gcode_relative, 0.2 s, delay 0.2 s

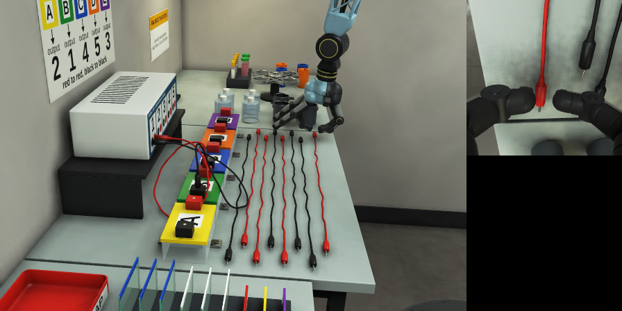R 599 -174 28, 12 -7 -99, 93 35 9, 16, tips 0 -20 158, 30 125 157, 0 18 160, -30 125 157. Base. Camera 214 1235 550, 39 -83 -39, -90 -44 2

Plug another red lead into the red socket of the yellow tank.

G91 G1 X-0.4 Y0.0 Z-4.8 A0.0 B0.0 C0.0 S15.4
